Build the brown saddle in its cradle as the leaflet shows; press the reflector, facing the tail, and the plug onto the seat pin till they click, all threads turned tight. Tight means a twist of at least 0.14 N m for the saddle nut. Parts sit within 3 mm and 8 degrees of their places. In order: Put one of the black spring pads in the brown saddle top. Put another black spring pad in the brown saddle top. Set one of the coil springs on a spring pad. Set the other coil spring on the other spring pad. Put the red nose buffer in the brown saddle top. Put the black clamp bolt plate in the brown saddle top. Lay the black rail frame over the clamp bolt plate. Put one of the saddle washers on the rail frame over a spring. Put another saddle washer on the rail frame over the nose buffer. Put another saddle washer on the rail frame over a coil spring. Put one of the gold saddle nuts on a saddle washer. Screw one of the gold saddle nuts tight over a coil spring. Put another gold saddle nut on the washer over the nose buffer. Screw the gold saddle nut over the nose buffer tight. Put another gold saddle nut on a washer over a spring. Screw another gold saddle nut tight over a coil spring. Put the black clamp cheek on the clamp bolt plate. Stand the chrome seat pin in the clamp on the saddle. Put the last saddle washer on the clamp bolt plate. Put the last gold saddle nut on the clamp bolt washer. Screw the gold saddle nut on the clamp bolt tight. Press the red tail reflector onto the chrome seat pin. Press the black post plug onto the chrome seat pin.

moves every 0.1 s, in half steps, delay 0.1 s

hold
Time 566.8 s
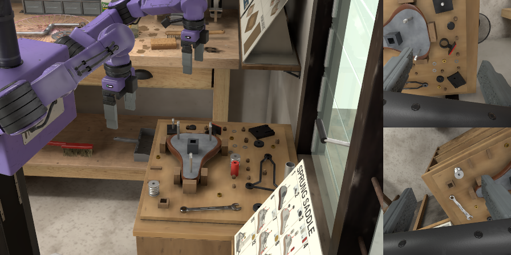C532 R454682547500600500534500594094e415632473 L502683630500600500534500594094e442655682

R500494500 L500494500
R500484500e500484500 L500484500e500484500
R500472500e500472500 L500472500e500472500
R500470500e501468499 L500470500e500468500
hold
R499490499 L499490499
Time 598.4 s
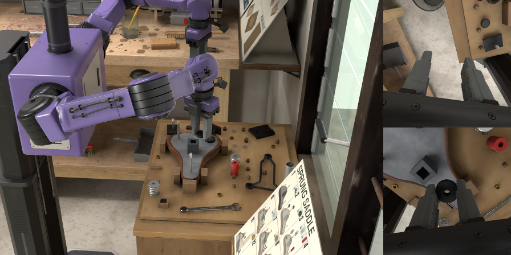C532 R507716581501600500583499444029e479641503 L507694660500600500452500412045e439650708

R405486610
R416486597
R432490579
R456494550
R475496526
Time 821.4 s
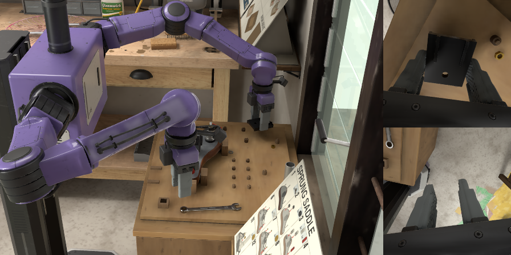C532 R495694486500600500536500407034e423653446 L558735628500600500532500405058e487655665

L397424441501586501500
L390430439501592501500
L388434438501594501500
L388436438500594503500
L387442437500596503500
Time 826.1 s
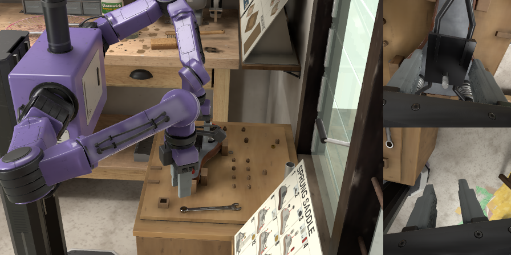C532 R495694486500600500536500407034e423653446 L503724584500600500400500507068e484638660

L500448500
L500448500
L499462501
hold
hold
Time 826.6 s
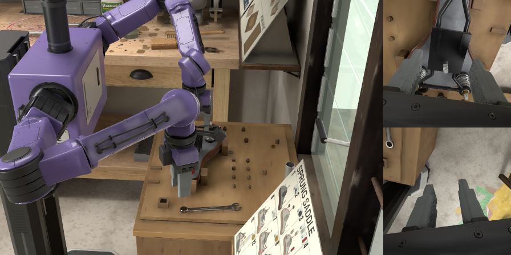C532 R495694486500600500536500407034e423653446 L503715584500600500400500507068e482635661

hold
hold
B500500499
B500500492
B500500480
R499500499 L500500497 B500500464
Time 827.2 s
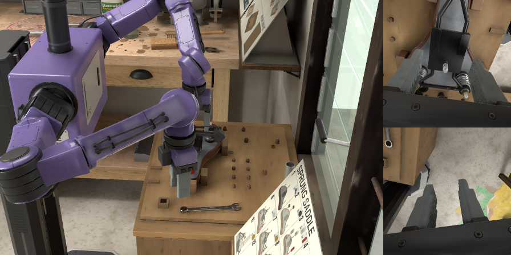C532 R494694485500600500535500406034e422653446 L503715583500600500400500509068e482634661

B500500450
R496500496 B500500439
L499498496 B500500431
B500500426
B500500423
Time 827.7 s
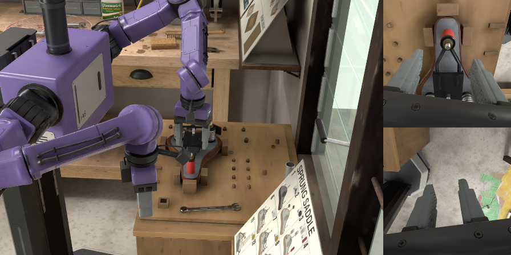C532 R473694467500600500515500401034e397654444 L501715561500600500404500529068e496634644

B500500425
B500500429
B500500437
B500500447
B500500460
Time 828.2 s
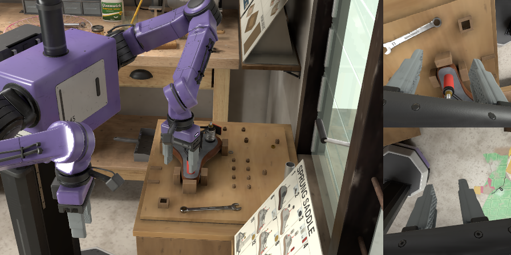C532 R442694452500600500490500401034e361654449 L493715536500600500414500552068e509634616

L503500503 B500500474
R504500502
hold
L501500504
hold
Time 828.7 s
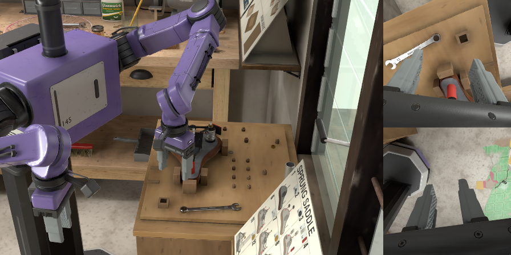C532 R434694450500600500484500401034e351654453 L490715530500600500418500557068e512634607

L499500501
hold
hold
hold
L527494499500508500500
L557488499500516500496
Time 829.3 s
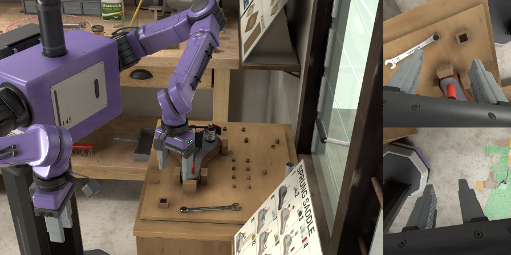C532 R434694450500600500484500401034e351653453 L490715531500600500418500557068e512634608

L591482496500526500500
L615478496500532500497
L629476496500536500500
L634474496500538500497
L634474496500540500500
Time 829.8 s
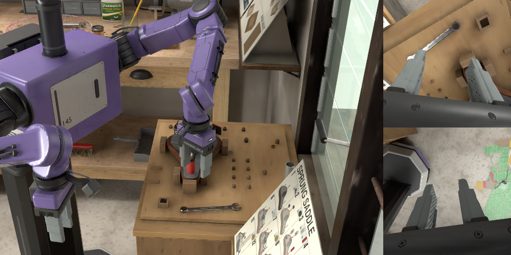C532 R434694450500600500484500401034e351653453 L507712530500600500428499570061e512635610

L634474496499540499497
L634472496499540499500
L637472496499540499497
L636474495499540499500
L636474495500540497497
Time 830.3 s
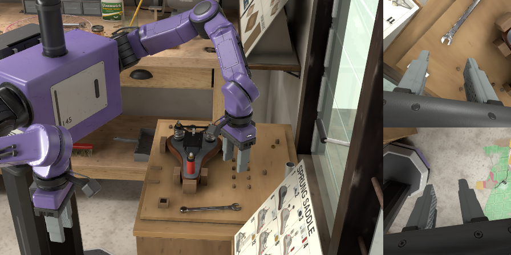C532 R434694450500600500484500401034e351653453 L533706529499600500449500586052e513636609

L634474496500538497500
L630474495500538497500
L615478496500534500500
L592482495500528500500
L560488496499518499500
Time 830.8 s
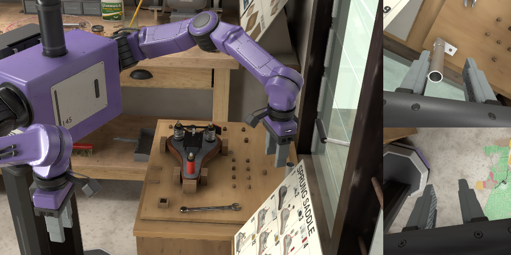C532 R434694450500600500484500401034e351653453 L559701528499600500472500596049e512642597

hold
L513496499500504497500
hold
L501500501
hold
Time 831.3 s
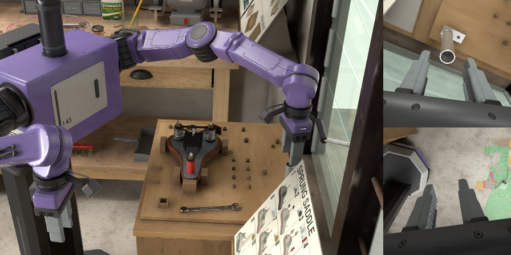C532 R434694450500600500484500401034e351653453 L566700528500600500480500598049e511646590

L500504500500500500489
L501520501
L503542503
L503558503
L503562500
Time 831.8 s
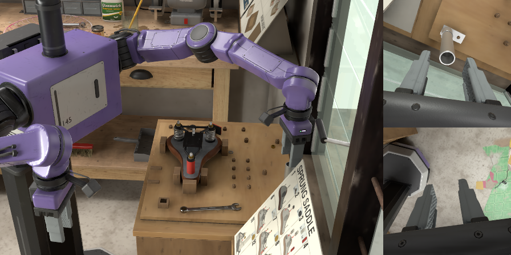C532 R434694450500600500484500401034e351653453 L566702528500600500480500598049e511647591

L501560499
L500554500
L500544500
L500534500
L500522500
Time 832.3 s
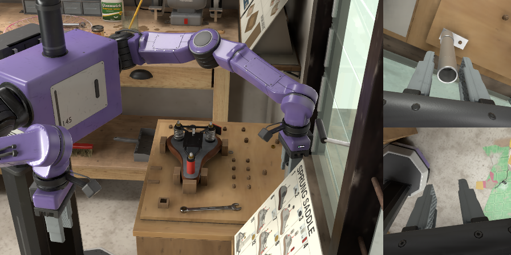C532 R434694450500600500484500401034e351653453 L567714528500600500480500598038e513651592

hold
hold
L500500500500500500476
hold
hold
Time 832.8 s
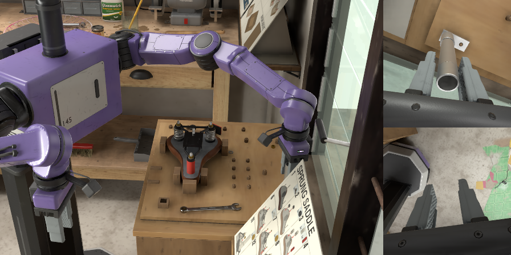C532 R434694450500600500484500401034e351653453 L567716528500600500480500598025e513652592

hold
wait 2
L500478500
L497456503
L483430511
L464416523
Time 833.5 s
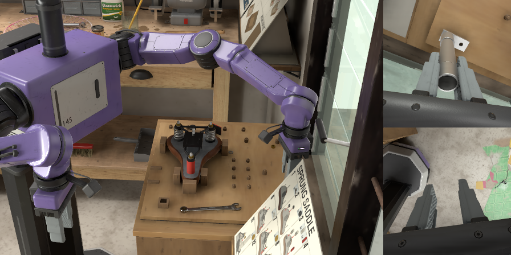C532 R434694450500600500484500401034e351653453 L567713528500600500480500598025e513651592

L435418542
L411430557
L394442568
L385450574
L381452575
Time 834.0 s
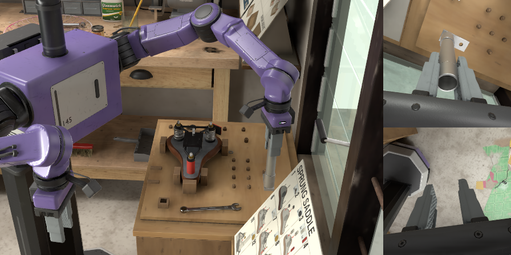C532 R434694450500600500484500401034e351653453 L553699537501600500480500598025e514638608

L381454575
L381454575
L382456576
L382456576e468476594
L381456575
